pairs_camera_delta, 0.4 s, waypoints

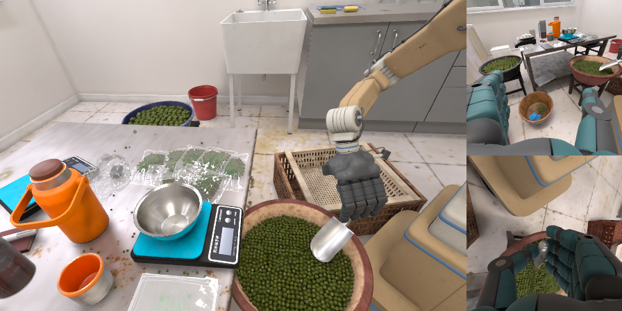R 360 158 673, 21 96 17, 2 17 -98, 11, tips 0 -23 179, 43 14 184, 14 14 184, -14 14 184, -43 14 183. L 429 486 14, -82 -2 57, 50 -50 71, 156, tips 0 97 180, 43 -93 183, 14 -93 183, -14 -93 183, -43 -93 183. Camera 1096, -6 -79 -61

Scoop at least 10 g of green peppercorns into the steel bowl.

R: position x=+0 y=+0 z=+0 rotation rx=+0.0 ry=+0.0 rz=+0.1 grip=-11 thumb thumb_x=+0 thumb_y=+24 thumb_z=-10 index index_x=+0 index_y=-12 index_z=-4 middle middle_x=+0 middle_y=-12 middle_z=-4 ring ring_x=+0 ring_y=-12 ring_z=-4 little little_x=+0 little_y=-12 little_z=-4 | L: rotation rx=-0.1 ry=+0.0 rz=+0.0
